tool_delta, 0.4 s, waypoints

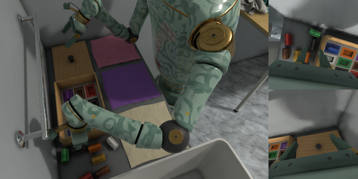R -343 604 763, -72 65 -27, -35 -1 94, 110. L -220 688 263, -23 97 -10, -37 0 93, 38. Base. Camera 782, 0 81 59, 100 1 0

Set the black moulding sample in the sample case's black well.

R500500501 L498491502487498497499
